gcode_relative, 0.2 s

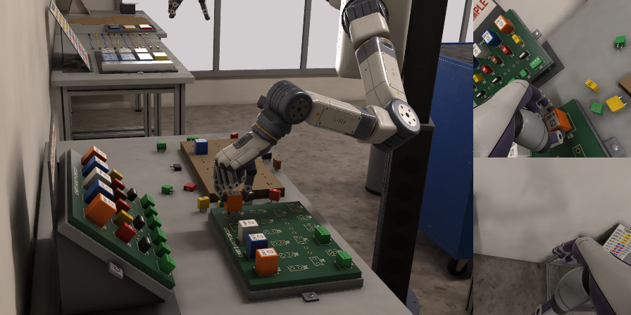R 614 -64 327, 0 0 -100, 100 0 0, 96, tips 15 -12 123, 21 106 124, 4 106 125, -13 107 122, -28 104 102. L 321 735 70, -1 0 -100, -91 -42 1, 16, tips 15 -25 124, 15 -67 125, 6 -45 63, -10 -42 56, -22 -42 51. Base. Camera 149 1815 554, 14 -93 -35, -99 -17 4

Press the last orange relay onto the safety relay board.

T2 G91 G1 X0.0 Y0.0 Z-4.1 A0.1 B0.1 C0.0 S0.4
